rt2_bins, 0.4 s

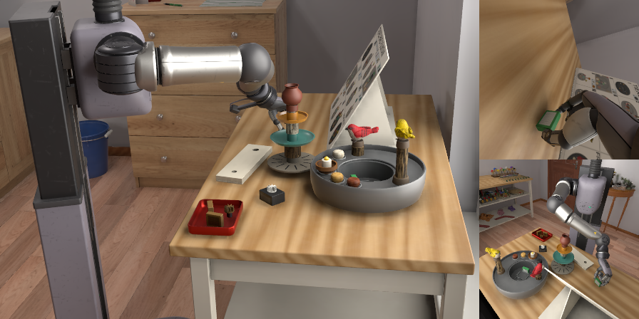R 502 168 27, 34 -28 -90, 64 77 0, 19, tips 13 17 104, 13 60 105, 5 37 56, -9 34 50. Base. Camera 111 -1516 672, 13 91 -39, 99 -16 -5

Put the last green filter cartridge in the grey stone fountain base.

0 128 128 139 128 128 128 242 128 128 128 128 128 128 128 129 126 128 129 127 128 128 128
